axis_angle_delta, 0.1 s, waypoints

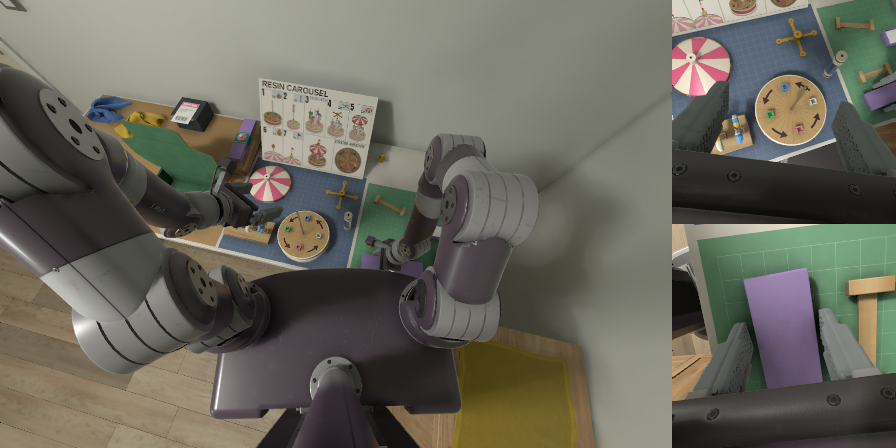R 254 -144 20, 6 30 -95, 98 -17 1, 61. L 330 174 323, 54 -42 -73, -64 -76 -3, 94. Base. Camera 2 -1 889, 42 -1 -91, -2 -100 0

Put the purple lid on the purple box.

right position: 0.0 0.0 0.0; rotation: -0.54 -0.21 -0.81 0.7; gripper: 4.8
left position: 0.0 0.0 0.0; rotation: -0.13 -0.99 -0.06 0.1
base: 0.0 0.0 0.0
